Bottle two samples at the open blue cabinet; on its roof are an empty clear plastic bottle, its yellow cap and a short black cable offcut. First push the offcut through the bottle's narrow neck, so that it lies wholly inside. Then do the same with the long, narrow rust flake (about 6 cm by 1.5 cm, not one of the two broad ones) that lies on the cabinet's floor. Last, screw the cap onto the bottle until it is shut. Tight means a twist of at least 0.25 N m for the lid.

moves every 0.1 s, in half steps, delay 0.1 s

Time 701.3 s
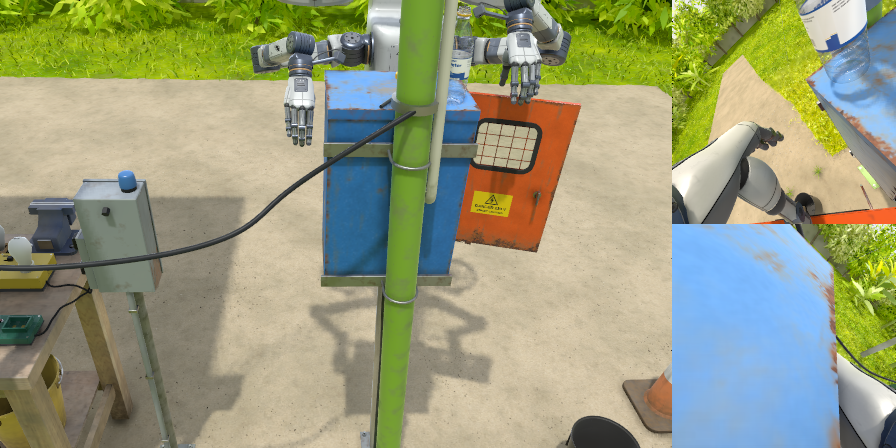C535 R489659585499600500504500400096t515488623i521606624m504606625r487607622l472604602e456637662 L617625583500600499497501600096t515512623i521394624m504394625r487393622l472396602e662617641

hold
R500494500 L500494500
R500480500e500482500 L500480500e500482500
R500464500e500464500 L500464500e500464500
R500454500e501456498 L500454500e498456499
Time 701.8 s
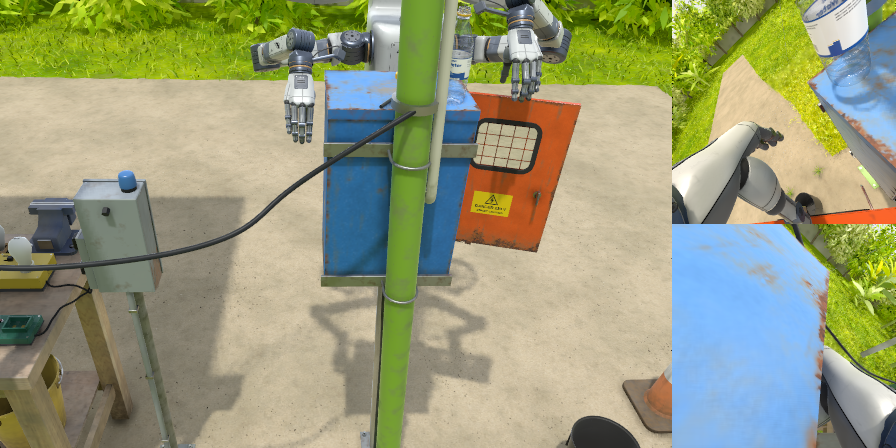C535 R489655585499600500504500400096t515488623i521606624m504606625r487607622l472604602e456634662 L617621583500600499497501600096t515512623i521394624m504394625r487393622l472396602e662612640

R500452500e501458496 L500452500e498454499
R500454500e501458498 L500456500e500456500
R500466500e499456504 L500466500e503460502
R500486500e498472506 L500484500e503476502
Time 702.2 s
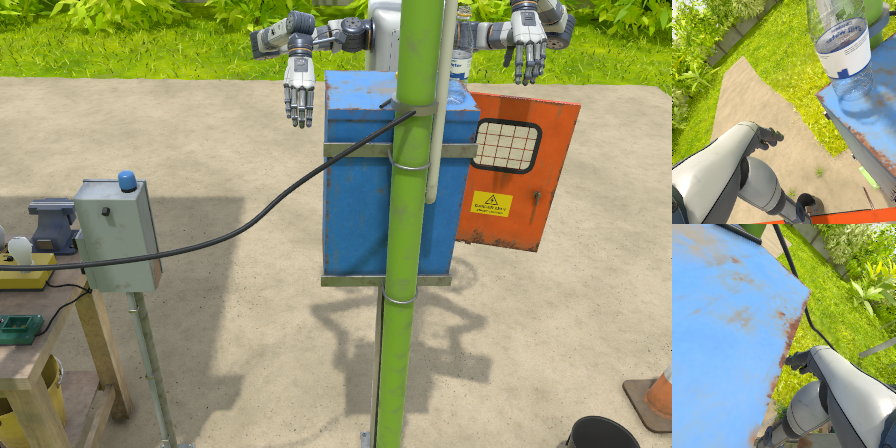C535 R489645585499600500504500400096t515488623i521606624m504606625r487607622l472604602e456624661 L617611583500600499497501600096t515512623i521394624m504394625r487393622l472396602e662603641

Le502494501
hold
hold
hold
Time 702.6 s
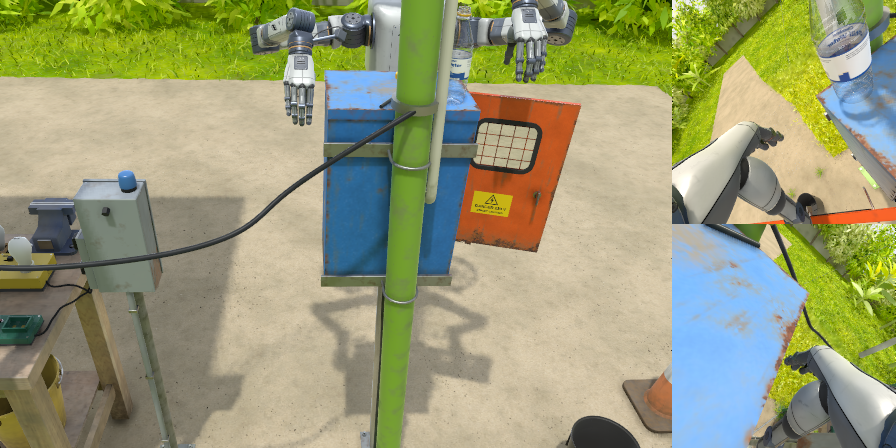C535 R489645585499600500504500400096t515488623i521606624m504606625r487607622l472604602e456623662 L617611583500600499497501600096t515512623i521394624m504394625r487393622l472396602e662602641

hold
Ri499500500m500496500
Ri497500500m500476497r500484501l500495502
Ri496500500m501449480r500456492l502471507
Ri495500500m502444456r502437465l506442492
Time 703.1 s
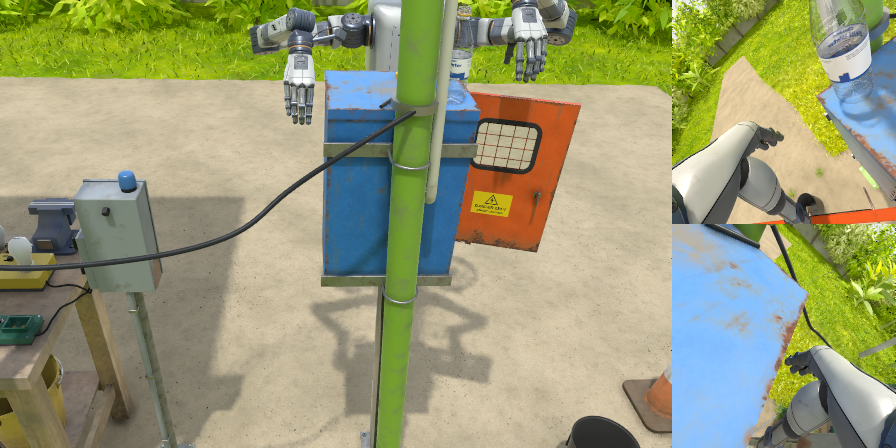C535 R489645585499600500504500400090t515488623i519606624m504581622r487589622l472596606e456623662 L617611583500600499497501600096t515512623i521394624m504394625r487393622l472396602e662602641

Rm502464456r503451448l507441464
Rm501486472r503477456l505465455
Rr501496478l501492466
Rm500499495l500500485
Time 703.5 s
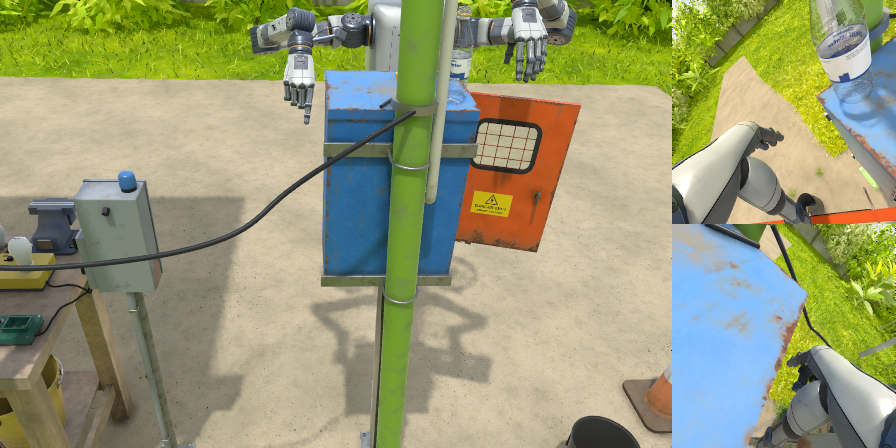C535 R489645585499600500504500400072t515488623i515605624m506544579r490540570l478539566e456623662 L617611584500600499497501600096t515512623i521394624m504394625r487393622l472396602e662602641

Rr500500496l500500494
hold
Rr500500498
Rr500500499
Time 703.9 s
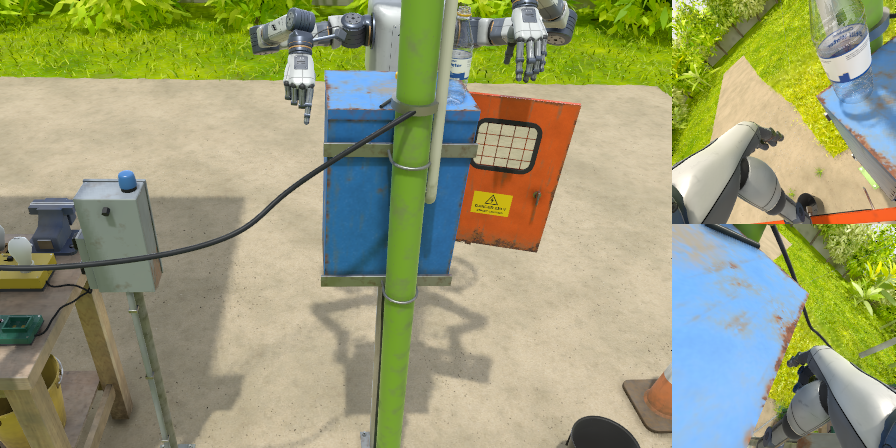C535 R489645585499600500504500400072t515488623i515605624m506544575r490540566l478539560e456623662 L617611583500600499497501600096t515512623i521394624m504394625r487393622l472396602e662602641

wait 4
R504468511500494500500t500506502i500488502
R512436520500488500500t500512501i500483498
R524416521500486500500i500484497
R536410516500484500500t500511499i500487488
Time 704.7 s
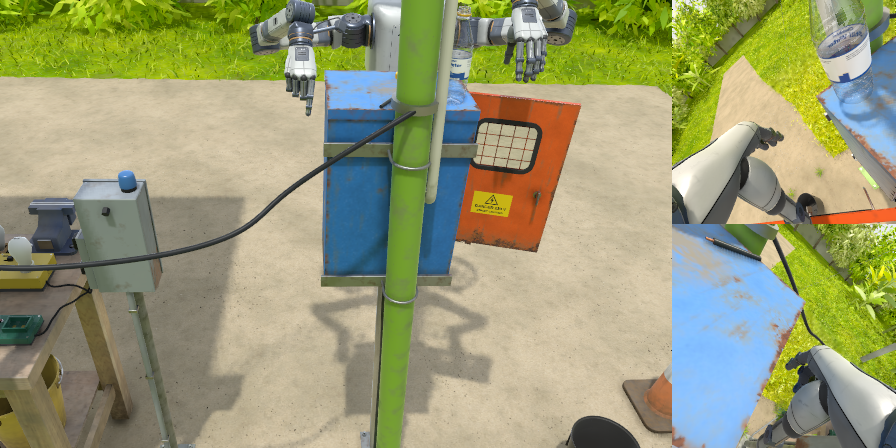C535 R491636587499600500509500400057t515496625i515591624m506544575r490540566l478539560e458622658 L617611584500600499497501600096t515512623i521394624m504394625r487393622l472396602e662602641

R550414501500482500500t500509495i501488485
R564424484501482498500t500511489i501489487e544470418
R574440464503482500500t500512483i501491493e548454426
R581460449500482500500t500511486i500498498e548454439
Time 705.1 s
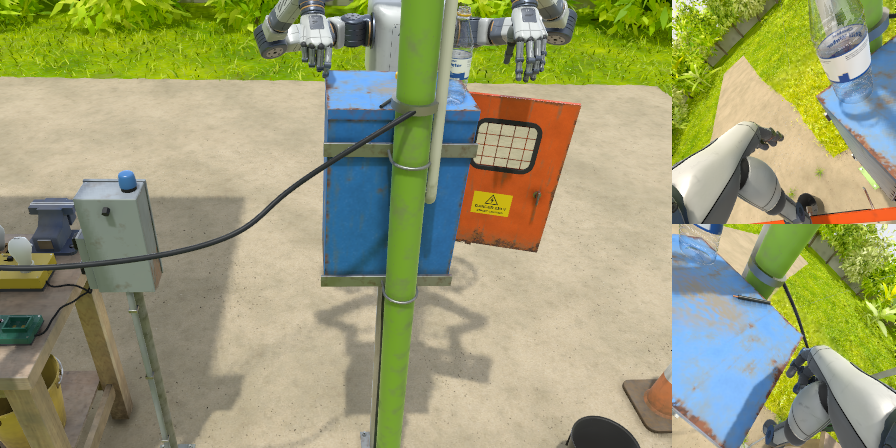C535 R503617586500600500522500403035t516509618i516576608m506544575r490540566l478539560e466615641 L617611583500600499497501600096t515512623i521394624m504394625r487393622l472396602e662601641

R581478442499484502500t501511492i501496500e553470442
R583490436500484500500t500501500i501497499m500500499
R585502434498482499500t501507499i502489497m500500497r500500498l501500498
R582510434498482499500t501503499i500499500m500500499r500501500l501500500
